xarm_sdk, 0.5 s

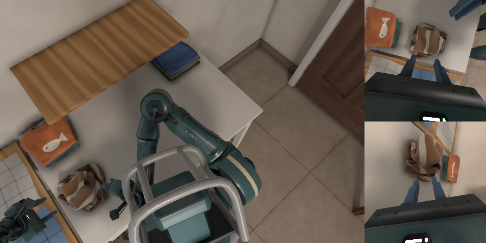R 332 102 892, 67 36 -65, 58 30 76, 33. L 388 285 971, 24 -47 -85, -96 -2 -26, 46. Base. Camera 2 39 1891, 32 -29 -90, -66 -75 1
right.set_servo_cartesian([332.5, 101.5, 891.7, 130.6, -0.5, 117.9])
right.set_gripper_position(254)
left.set_servo_cartesian([388.4, 285.3, 970.6, -162.8, -27.1, -96.9])
left.set_gripper_position(355)
base.move(0.0, 0.0, 0.0)

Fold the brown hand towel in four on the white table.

right.set_servo_cartesian([313.9, 120.3, 844.3, 128.9, 0.4, 118.6])
left.set_servo_cartesian([357.9, 286.5, 962.5, -166.1, -30.6, -96.1])
